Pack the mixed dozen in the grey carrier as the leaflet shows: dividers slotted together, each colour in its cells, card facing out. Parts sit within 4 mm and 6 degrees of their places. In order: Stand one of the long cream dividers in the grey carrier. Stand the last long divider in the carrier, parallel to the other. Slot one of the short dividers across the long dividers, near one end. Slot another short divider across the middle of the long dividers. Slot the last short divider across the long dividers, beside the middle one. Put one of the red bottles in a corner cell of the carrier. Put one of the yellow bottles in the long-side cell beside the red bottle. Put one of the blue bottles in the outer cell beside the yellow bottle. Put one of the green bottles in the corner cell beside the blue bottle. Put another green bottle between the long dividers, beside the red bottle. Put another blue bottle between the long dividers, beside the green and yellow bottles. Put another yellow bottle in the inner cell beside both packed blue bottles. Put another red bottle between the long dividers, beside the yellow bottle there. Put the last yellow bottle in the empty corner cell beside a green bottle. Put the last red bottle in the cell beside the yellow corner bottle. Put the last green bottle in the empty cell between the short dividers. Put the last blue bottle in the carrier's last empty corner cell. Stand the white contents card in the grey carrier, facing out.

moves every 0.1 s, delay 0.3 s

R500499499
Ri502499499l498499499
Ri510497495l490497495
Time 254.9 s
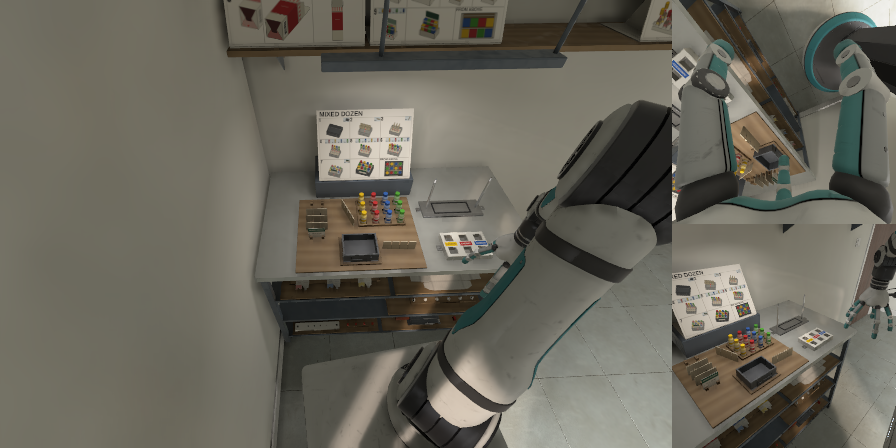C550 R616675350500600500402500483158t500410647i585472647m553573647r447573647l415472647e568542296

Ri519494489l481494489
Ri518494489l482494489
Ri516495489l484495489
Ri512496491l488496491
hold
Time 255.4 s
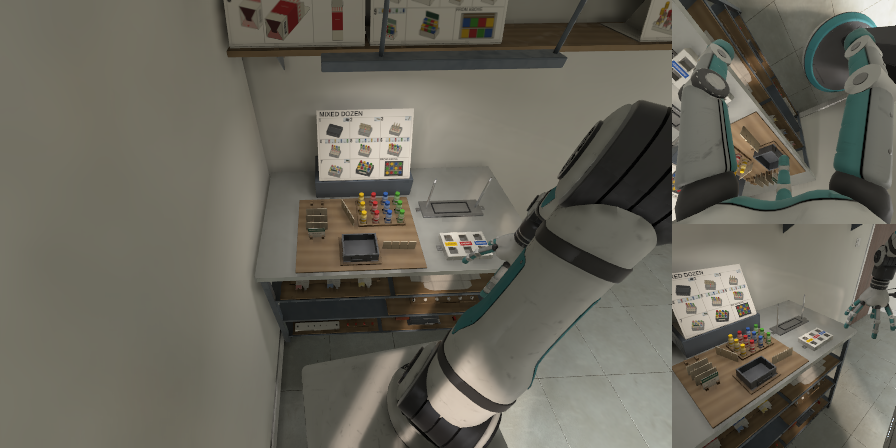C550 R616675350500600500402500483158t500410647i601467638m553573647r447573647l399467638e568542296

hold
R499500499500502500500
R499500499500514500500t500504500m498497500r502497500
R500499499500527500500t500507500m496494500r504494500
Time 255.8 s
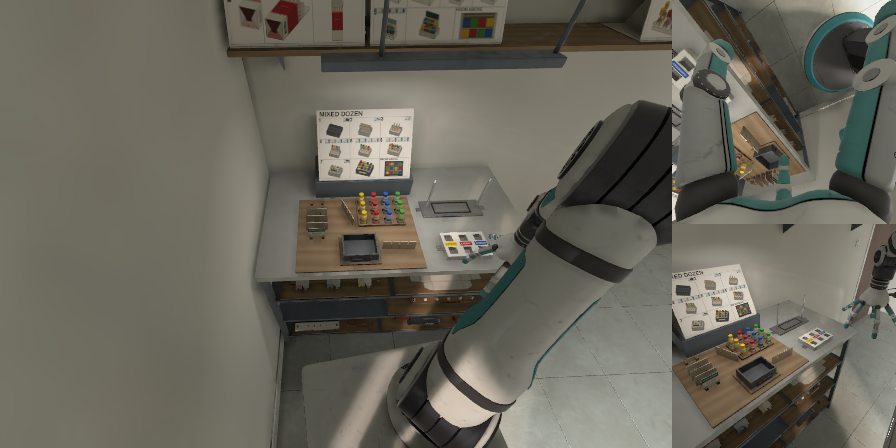C550 R616675350500600500402500483158t500410647i613463629m553573647r447573647l387463629e568542296

R500499500500535500500t500510500m494492500r506492500
R500499500500538500500t500510500m494492500r506492500
R499499499500540500500t500509500m494492500r506492500
R499499499500542500500t500507500m494491500r506491500
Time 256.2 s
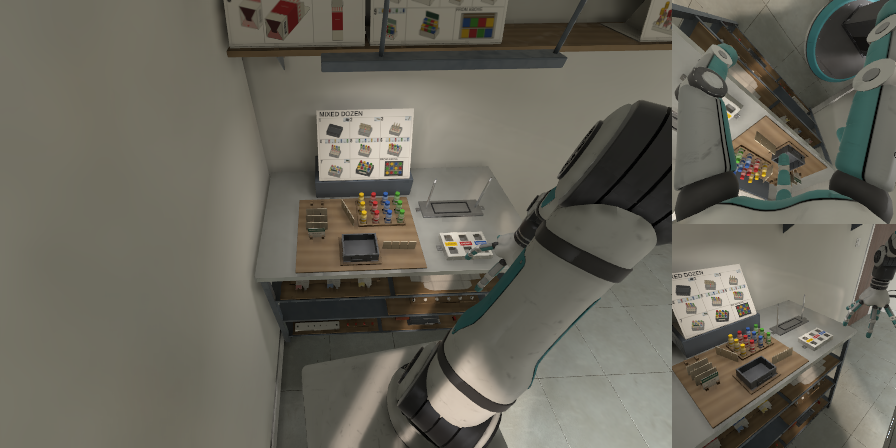C550 R616675350500600500402500518149t500417647i613463629m549567647r451567647l387463629e568542296

R500500499500544500500t500505500m494491500r506491500
R500500499500545500500t500505500m494491500r506491500
R500499499500545500500t500506500m493491500r507491500
R500499499500545500500t500507500m493491500r507491500
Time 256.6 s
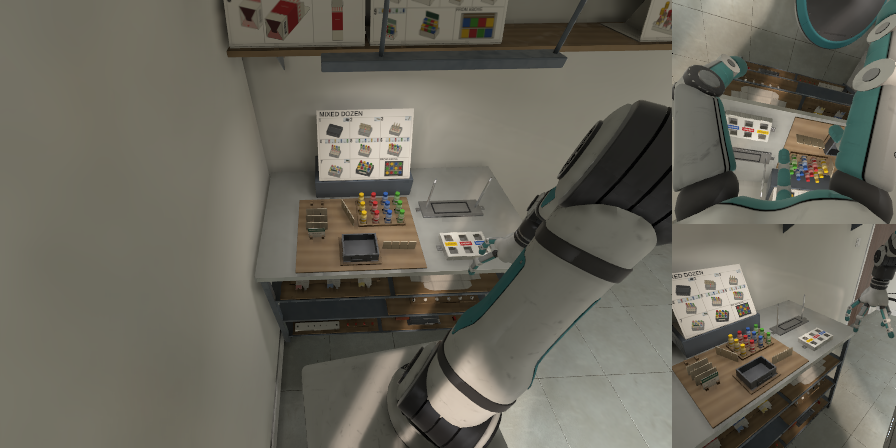C550 R616675350500600500432500574125t500428647i613463629m541556647r459556647l387463629e568542296

R500499499500544500500t500508500m493491500r507491500
R500499499500543500500t500508500m493491500r507491500
R499499500500541500500t500509500m493491500r507491500
R499500500500539500500t500508500m493491500r507491500
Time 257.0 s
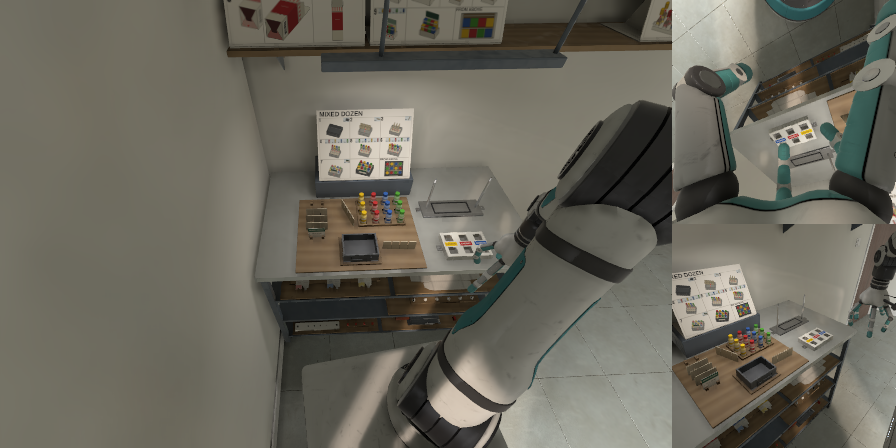C550 R616675350500600500495500600102t500436647i613463629m533546647r467546647l387463629e568542296

R500500499500536500500t500509500m493490500r507490500
R500499499500531500500t500509500m493490500r507490500
R500499499500519500500t500510500m493490500r507490500
Rt500511500m493490500r507490500
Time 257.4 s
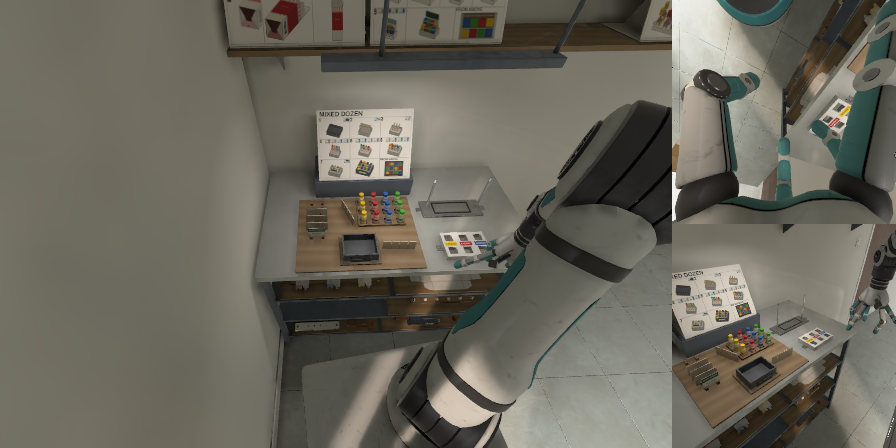C550 R616675350500600500552500585077t500446647i613463629m525535647r475535647l387463629e568542296

Rt500511499m493490499r507490499
Rt500511499m493490499r507490499
Rt500511500m493490500r507491500
Rt500511500m497496500r503496500
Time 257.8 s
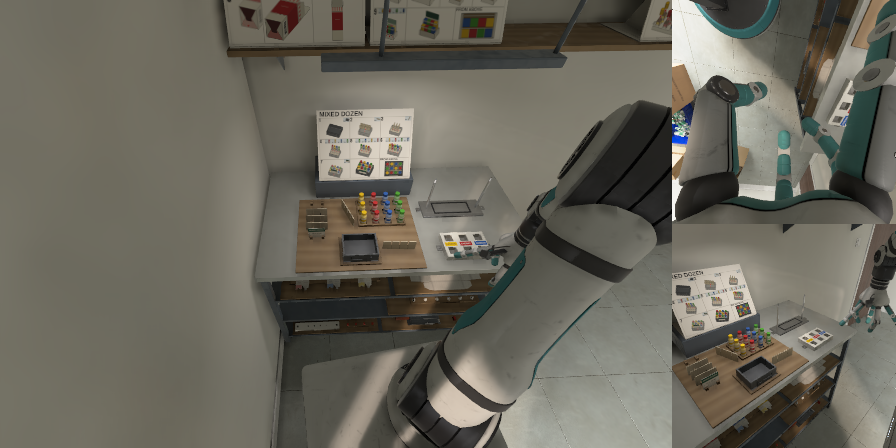C550 R616675350500600500566500575049t500459647i613463629m517523647r483523647l387463629e568542296

R499499499t500511500m497496500r503496500
Rt500511500
Rt500504500m499498499r501498499
Rt500505497i499501501m496494497r504494497l501501501
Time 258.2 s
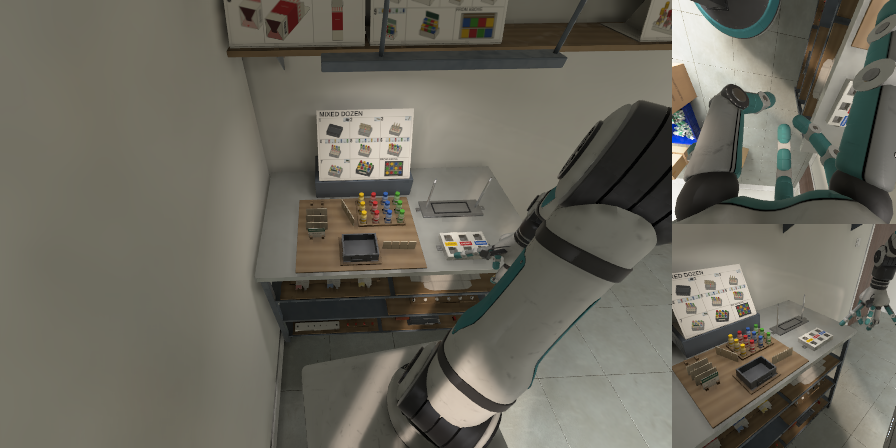C550 R616675350500600500566500576028t500473647i613463629m511516647r489516647l387463629e568542296

R500499499t500501500i500501500m500499500r500499500l500501500
Rt500503501i500500499l500500499
Ri501499499l499499499 B502498500
Rt500502499i500499500m499499499r501499499l500499500 B510491500
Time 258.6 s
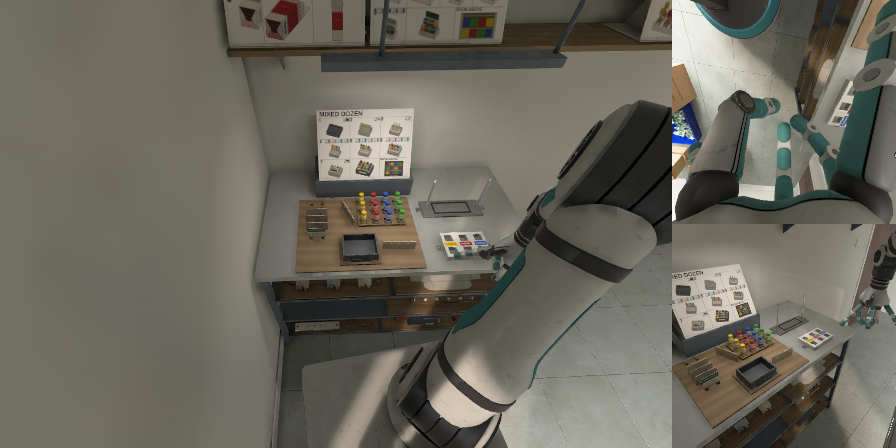C550 R616675350500600500566500576016t500480645i612464630m509511645r491512645l388464630e568542296

Rt500502500i501500500m500501500r500501500l499500500 B522482500
R502501503 B533474499
B540468499
B542465500
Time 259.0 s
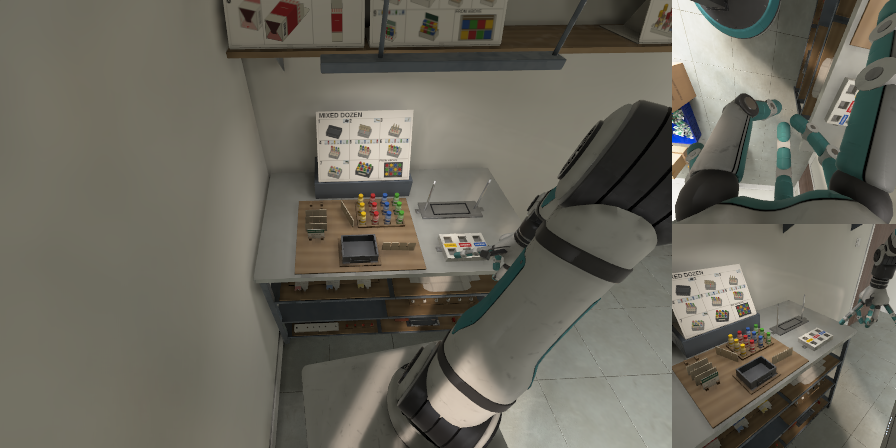C549 R617674351500600500566500576016t500482646i613463629m509512646r491512646l387463629e569541298

B541465500
B536470499
B527477499
B516487500
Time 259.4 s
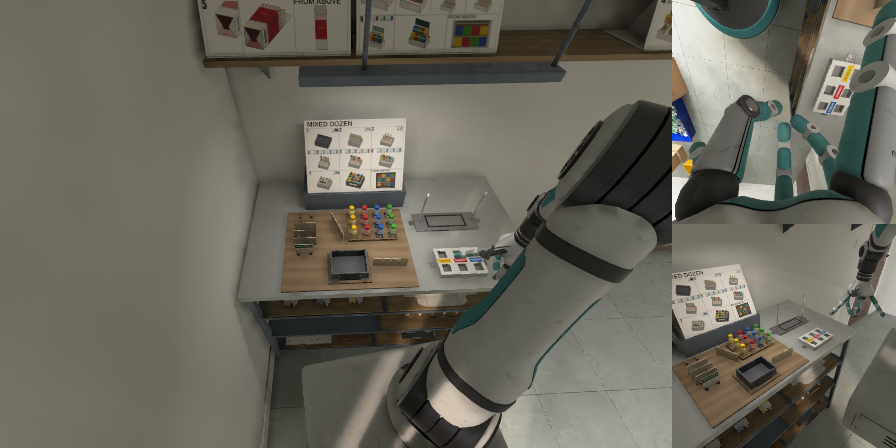C550 R616675350500600500565501576017t500483647i612464630m510513646r490513646l388464630e567541295

hold
hold
hold
hold
